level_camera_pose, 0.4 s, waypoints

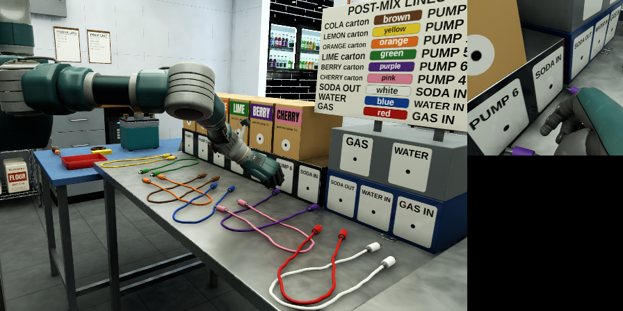R 134 320 1023, 34 77 54, 85 0 -53, 15, tips 15 26 124, 15 68 126, 6 44 74, -10 41 66, -21 39 60. Base. Camera 1195, 1 23 97, 100 -3 0
R534580506534577554585500447015t500500500i500500500m500500500r500500500l500500500 B500500500

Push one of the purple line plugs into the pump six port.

R536589510533577554585500447015m500500499
